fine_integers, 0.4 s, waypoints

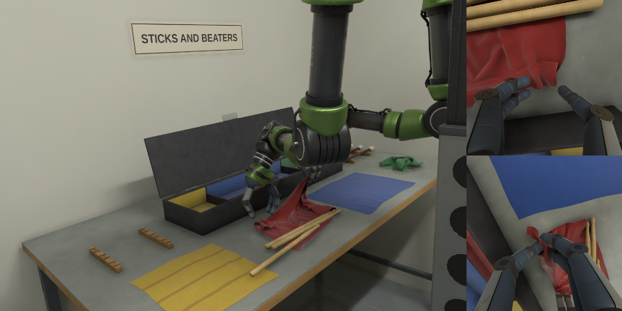R 443 -187 897, 0 0 -100, -98 17 0, 0, tips 0 -7 145, 12 3 147, -12 2 146. L 452 52 853, 0 0 -100, 27 96 0, 43, tips 0 31 146, 12 -30 147, -12 -29 147. Base. Camera -289 822 1295, 72 -65 -24, -68 -73 -8
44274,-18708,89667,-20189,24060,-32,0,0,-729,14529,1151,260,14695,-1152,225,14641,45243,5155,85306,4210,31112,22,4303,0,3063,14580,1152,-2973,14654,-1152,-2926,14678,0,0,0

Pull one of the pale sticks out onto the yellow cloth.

44284,-18708,89618,-19989,24184,54,0,0,2155,12705,1152,-2161,13253,-1152,-2038,13296,42296,8098,87998,8017,30448,-21,2660,0,2203,14567,1152,-2284,14653,-1151,-2151,14675,43,8,2
